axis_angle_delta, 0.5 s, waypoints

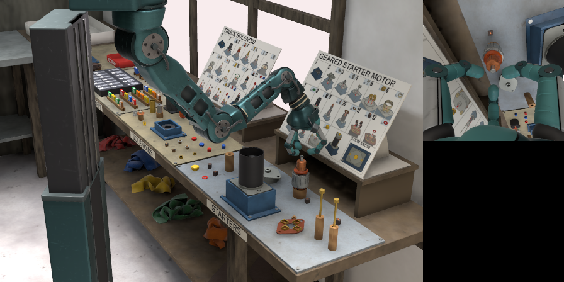R 507 281 146, 0 0 -100, -97 22 0, 33, tips 0 -26 135, 21 12 134, -21 12 135. Base. Camera 340 -1473 951, -6 91 -40, 100 6 0

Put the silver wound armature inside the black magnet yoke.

position: 0.2 -0.4 -2.2; rotation: 0.42 -0.58 0.70 0.1; gripper: 4.1; thumb: 0.0 -0.3 0.1; index: 0.4 0.2 0.2; middle: -0.4 0.2 0.2
base: 0.0 0.0 0.0
